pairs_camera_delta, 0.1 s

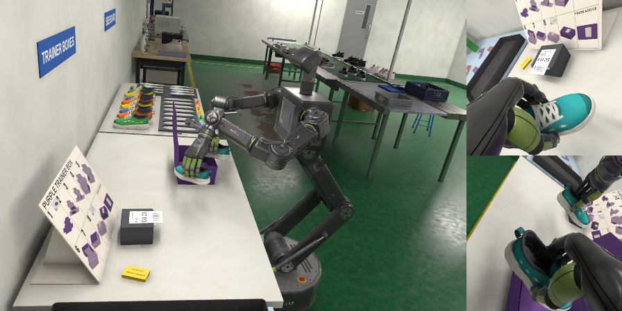R -84 -29 1806, -12 93 35, -12 34 -93, 45, tips 16 19 124, 20 82 125, 4 77 126, -12 76 121, -28 76 109. L -166 64 1534, -12 92 37, 46 -28 84, 44, tips 15 -15 125, 22 -75 126, 4 -74 125, -12 -74 122, -28 -73 109. Base. Camera 839, 12 -91 -39

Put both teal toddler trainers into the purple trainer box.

R: position x=+0 y=+1 z=-2 rotation rx=+0.2 ry=+0.0 rz=+0.0 grip=-15 thumb thumb_x=+0 thumb_y=+20 thumb_z=-5 index index_x=+0 index_y=-7 index_z=-1 middle middle_x=+0 middle_y=-13 middle_z=-4 ring ring_x=+0 ring_y=-1 ring_z=+0 little little_x=+0 little_y=+0 little_z=+0 | L: position x=+0 y=+1 z=-1 rotation rx=+0.2 ry=+0.0 rz=+0.1 grip=-15 thumb thumb_x=+0 thumb_y=-23 thumb_z=-4 index index_x=-1 index_y=+13 index_z=-3 middle middle_x=+0 middle_y=+6 middle_z=-1 ring ring_x=+0 ring_y=+3 ring_z=-1 little little_x=+0 little_y=+0 little_z=+0 | base forward=-3 left=-6 turn_left=-0.6
